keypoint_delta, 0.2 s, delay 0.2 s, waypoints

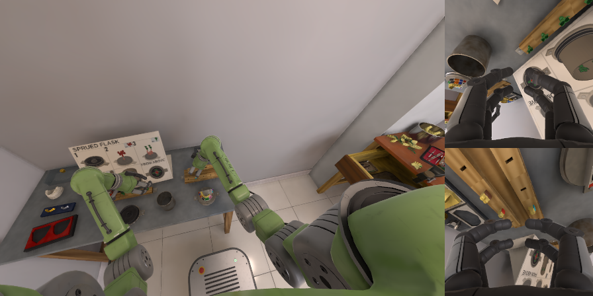R -152 713 440, -41 91 9, -23 0 -97, 19, tips 19 -18 130, 18 17 131, -18 17 131, -18 -17 130. L -375 662 325, 24 89 39, -81 -4 59, 19, tips 18 18 146, 18 -17 146, -18 -18 146, -18 18 146. Base. Camera 783, 0 77 64, 100 0 0

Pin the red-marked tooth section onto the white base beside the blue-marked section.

R492515544487501476511501465t500500500i500500500m500500500r500501500 L500500500496500502503500497t500500500i500500500m500500500r500500500 B500500500
